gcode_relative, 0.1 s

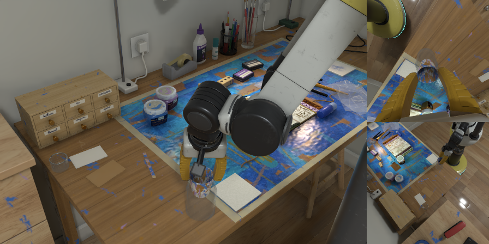R 273 404 126, 30 2 -95, -8 100 0, 55. Camera -356 395 745, 80 7 -59, 9 -100 1

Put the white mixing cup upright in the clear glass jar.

G91 G1 X0.0 Y0.1 Z-5.2 A0.0 B0.0 C0.0 S53.2
